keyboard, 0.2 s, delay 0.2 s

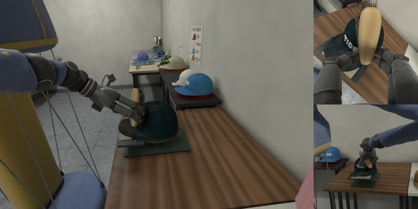R -95 300 550, 66 70 28, 64 -32 -70, 31, tips 0 -26 176, 15 27 178, -15 28 178. Base. Camera 469, -1 42 91, 100 3 0

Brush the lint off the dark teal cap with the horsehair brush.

> x15
